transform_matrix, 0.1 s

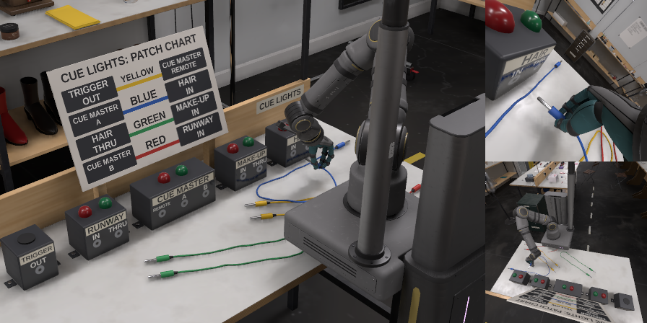R 372 -139 47, 4 3 -100, -6 -100 -3, 7, tips 13 30 104, 17 51 106, 4 49 104. Base. Camera -844 1182 1120, 65 -56 -51, -65 -76 0
matrix: 0.997 -0.055 0.044 0.372 -0.057 -0.998 0.028 -0.139 0.043 -0.030 -0.999 0.047; gripper: 0.007; thumb: 0.013 0.030 0.104; index: 0.017 0.051 0.106; middle: 0.004 0.049 0.104
base: 0.000 0.000 0.000

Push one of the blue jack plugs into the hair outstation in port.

matrix: 0.997 -0.028 0.069 0.389 -0.031 -0.999 0.031 -0.139 0.068 -0.033 -0.997 0.045; gripper: 0.000; thumb: 0.016 0.045 0.098; index: 0.017 0.038 0.101; middle: 0.004 0.044 0.102
